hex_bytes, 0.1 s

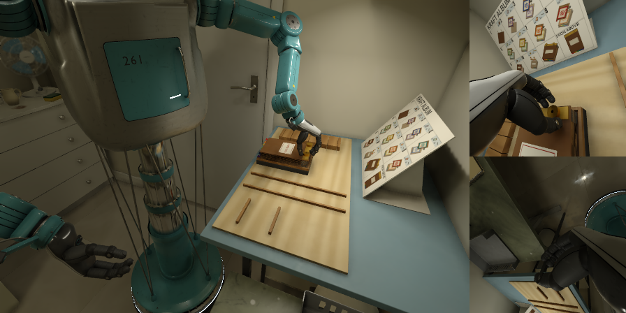R -230 425 293, 100 2 -4, -2 100 4, 24, tips 15 27 124, 21 67 125, 5 66 125. L 272 450 769, 0 100 0, -98 0 -19, 30, tips 15 -24 125, 24 -69 126, 6 -70 125. Base. Camera 540, 0 52 85, 100 1 0

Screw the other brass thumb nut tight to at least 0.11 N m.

800800800800800800BE6800800800800800800800800800800800800800800800C627FE7B5800800859800800836800800800800
